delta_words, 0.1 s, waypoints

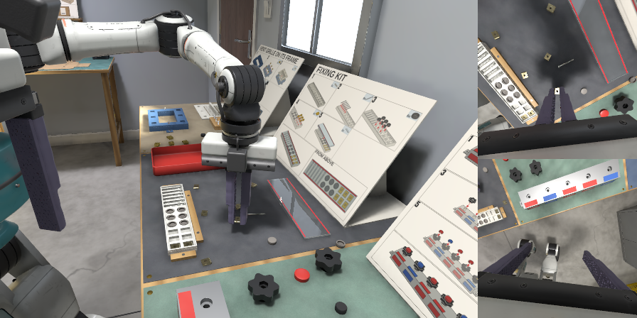R -198 198 189, 0 100 0, -16 0 -99, 128. L 8 371 502, 0 100 0, 99 0 -14, 11. Base. Camera 412, 1 44 90, 100 -3 0

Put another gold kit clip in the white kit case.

R away 1 L left 60 up 10 near 20 cw 41 close 10 B500500500
